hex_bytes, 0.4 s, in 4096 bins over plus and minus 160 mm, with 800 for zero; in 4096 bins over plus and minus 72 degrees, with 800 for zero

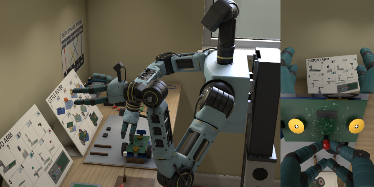R -52 881 1698, -17 98 2, -16 -1 -99, 7, tips 19 -12 130, 19 10 131, -19 5 130, -19 -5 130. L -161 495 1276, -93 7 37, 37 -3 93, 112, tips 19 66 131, 19 -66 131, -19 -66 131, -19 66 131. Base. Camera 980, 0 37 93, 100 0 0

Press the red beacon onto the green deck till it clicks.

808803821800800800FF4800800800800800800800800800800800800800800800800800800000800800800800800800800800800800800800800800800
